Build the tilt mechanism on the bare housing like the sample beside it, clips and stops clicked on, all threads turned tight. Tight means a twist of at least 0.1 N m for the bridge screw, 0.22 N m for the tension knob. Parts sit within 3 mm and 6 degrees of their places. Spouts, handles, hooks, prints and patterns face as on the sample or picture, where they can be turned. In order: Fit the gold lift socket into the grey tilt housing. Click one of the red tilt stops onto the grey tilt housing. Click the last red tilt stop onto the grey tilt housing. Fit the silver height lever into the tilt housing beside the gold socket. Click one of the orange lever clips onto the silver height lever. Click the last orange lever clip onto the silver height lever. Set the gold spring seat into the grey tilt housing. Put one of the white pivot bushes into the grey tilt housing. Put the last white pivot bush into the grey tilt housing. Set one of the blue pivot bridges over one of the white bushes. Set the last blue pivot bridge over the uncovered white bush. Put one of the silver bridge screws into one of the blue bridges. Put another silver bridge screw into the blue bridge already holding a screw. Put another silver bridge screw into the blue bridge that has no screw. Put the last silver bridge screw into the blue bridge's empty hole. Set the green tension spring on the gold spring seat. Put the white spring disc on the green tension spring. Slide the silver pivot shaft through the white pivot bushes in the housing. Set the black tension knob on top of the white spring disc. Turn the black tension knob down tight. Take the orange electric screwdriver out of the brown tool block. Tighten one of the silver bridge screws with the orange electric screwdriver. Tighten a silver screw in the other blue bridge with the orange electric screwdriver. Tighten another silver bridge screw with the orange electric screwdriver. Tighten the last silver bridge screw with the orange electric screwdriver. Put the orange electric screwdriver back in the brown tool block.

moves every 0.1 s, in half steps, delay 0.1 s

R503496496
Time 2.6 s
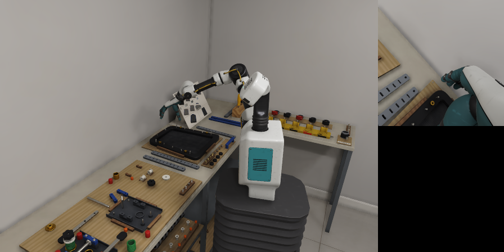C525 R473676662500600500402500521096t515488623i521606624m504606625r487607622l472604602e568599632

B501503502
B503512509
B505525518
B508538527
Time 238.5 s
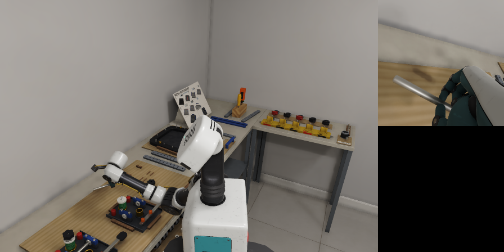C525 R405722550496600496451502587000t517536606i519555608m506545563r490542556l478542551e487705500

R517480518500460502500
R513484515500460502500
R511486514500460502500
R510488510499460504500
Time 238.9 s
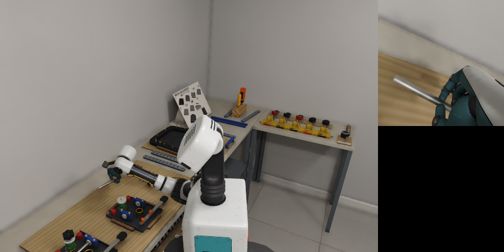C525 R408720554496600495431501573000t517536606i519555608m506545563r490542556l478542551e497700510

R509490508497460504500
R509494506498468502500
R507496505500478502500
R504498501500488502500
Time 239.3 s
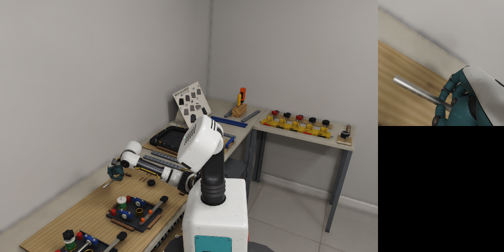C525 R410719556496600493414501552000t517536606i519555608m506545563r490542556l478542551e504694517

hold
hold
hold
B496500500
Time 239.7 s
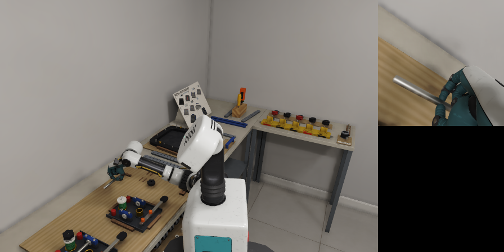C525 R410719556496600493413500548000t517536606i519555608m506545563r490542556l478542551e505693519

B486499500
B472497500
B457495499
B446495499
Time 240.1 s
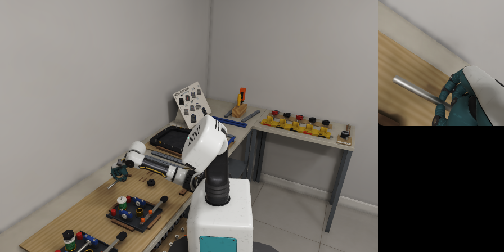C525 R416720556497600492413501549000t517536606i519555608m506545563r490542556l478542551e512692519

B440495499
B439494499
B443494499
Rt504521488i506478481r500501499 B452495499
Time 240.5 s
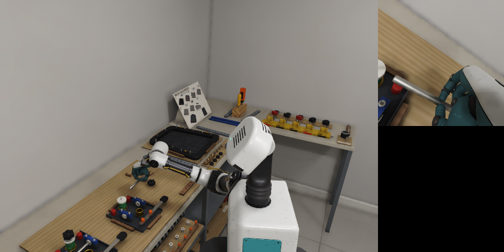C525 R444719555496600493413500549000t517536606i519555608m506545563r490542556l478542551e536692518

B464497499
B477498499
hold
hold
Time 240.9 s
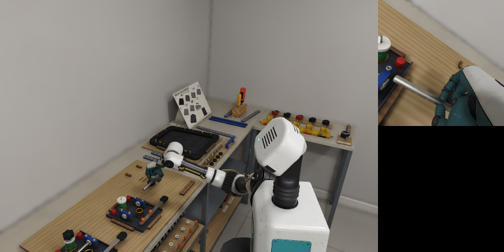C525 R458719555495600493413499549000t518536606i519555608m506545563r490543556l478542551e552693517

hold
hold
hold
hold
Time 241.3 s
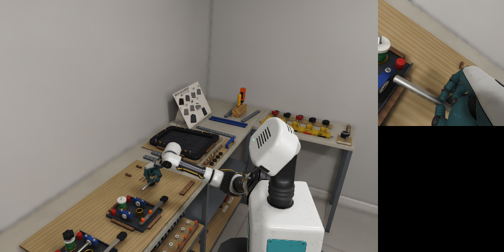C525 R456720555496600493413500549000t518536606i519555608m506545563r490543556l478542551e552693517

hold
hold
hold
hold
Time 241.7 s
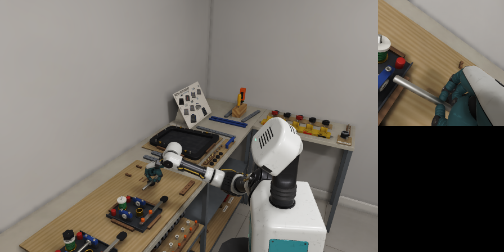C525 R457719555496600493413500549000t518536606i519555608m506545563r490543556l478542551e552693517

hold
R502502498
R500512498
R498532498
R496548499
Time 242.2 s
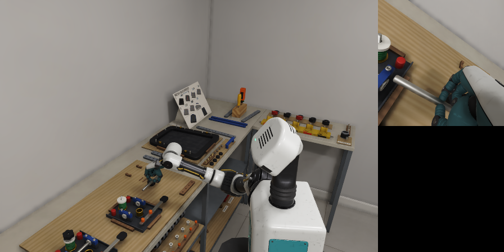C525 R457721555496600493413500549000t518536606i519555608m506545563r490543556l478542551e552693516

R496556499
R496554499
R498542500
R498526498
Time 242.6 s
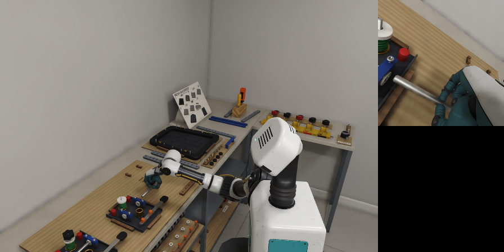C525 R456730555496600492413500549000t518536606i519555608m506545563r490543556l478542551e551698513

R500508498502498500500
hold
hold
hold
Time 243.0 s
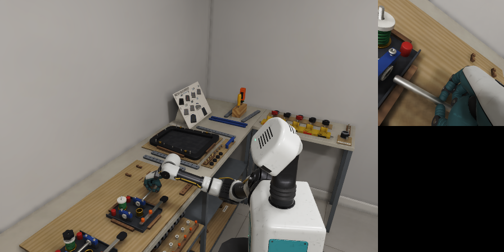C525 R455735555496600493412500548000t518536606i519555608m506545563r490543556l478542551e550699511

R501496496t503521488i506478480
R498494491498502502500
R496494487
R496494487
R496496487
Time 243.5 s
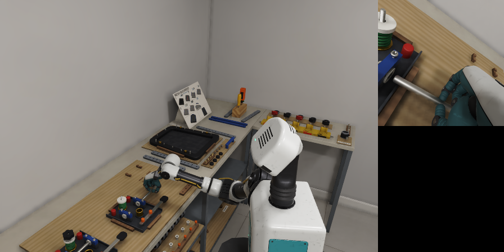C525 R455735554495600492413500549000t517536606i519555608m506545563r490543556l478542551e550700511

R494494487
R494494487
R496494487
R498496489
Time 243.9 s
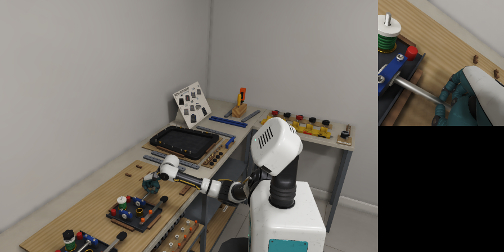C525 R453735552495600492413500549000t517536606i519555608m506545563r490543556l478542551e549701510

hold
hold
hold
R500494492
R496494487
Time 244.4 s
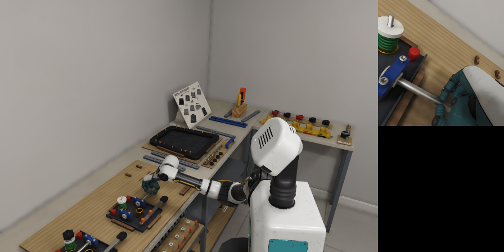C525 R453735551495600492413500549000t517536606i519555608m506545563r490543556l478542551e548701509

R490494476
R486496469
R483496462
R482496464
